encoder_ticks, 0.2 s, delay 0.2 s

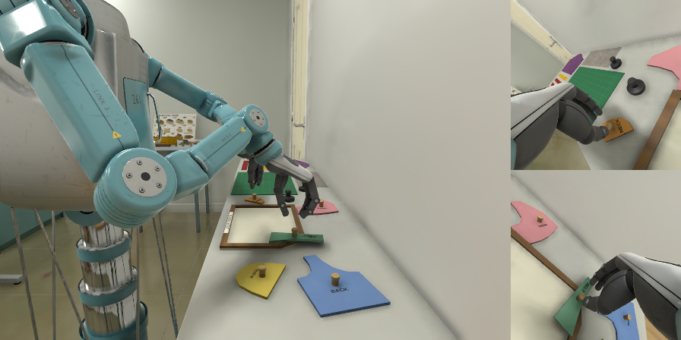R joints 30 23 -45 109 5 -89 54, 474 -136 79, 0 -1 -100, 99 -13 0, 24, tips 15 27 124, 21 66 125, 4 66 125. L joints 64 28 -92 105 37 -111 139, 421 174 62, 0 0 -100, -48 -88 0, 24, tips 15 -28 124, 21 -66 126, 4 -66 125. Torso joints 391. Base. Camera 308 -752 319, 12 97 -22, 99 -13 -1
2391,2307,1535,3289,2105,1033,2665,24,15,27,124,21,66,125,4,66,125,2777,2364,997,3247,2463,788,3629,24,15,-28,124,21,-66,126,4,-66,125,391,0,0,2048

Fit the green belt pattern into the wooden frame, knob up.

2387,2303,1533,3281,2093,1037,2673,24,15,28,124,21,67,125,4,66,125,2777,2364,997,3247,2463,788,3630,24,15,-27,124,21,-66,126,4,-67,125,391,0,0,2048
